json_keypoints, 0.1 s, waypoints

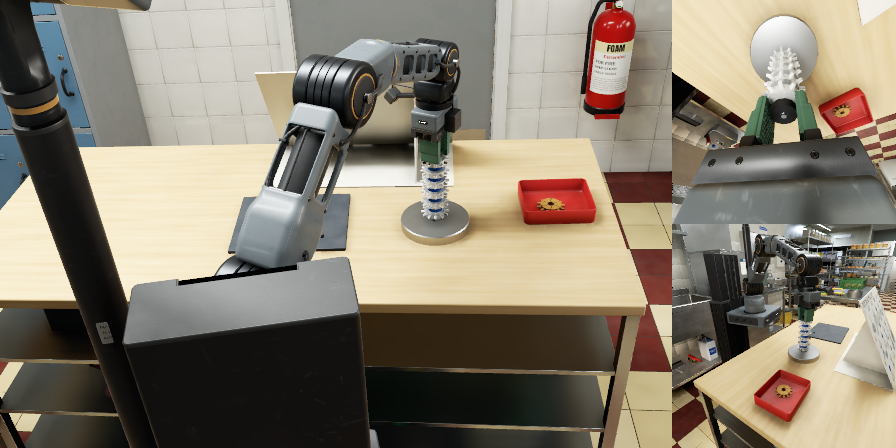R 504 -342 1014, 0 0 -100, 79 -62 0, 29. Base. Camera -736 -67 1747, 82 -5 -57, -11 -99 -8
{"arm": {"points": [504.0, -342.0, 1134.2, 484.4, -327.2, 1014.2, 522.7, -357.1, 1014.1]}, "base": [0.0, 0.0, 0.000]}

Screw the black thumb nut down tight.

{"arm": {"points": [503.5, -340.4, 1134.5, 495.5, -323.8, 1014.4, 511.0, -359.2, 1014.7]}, "base": [0.1, 0.0, 0.001]}
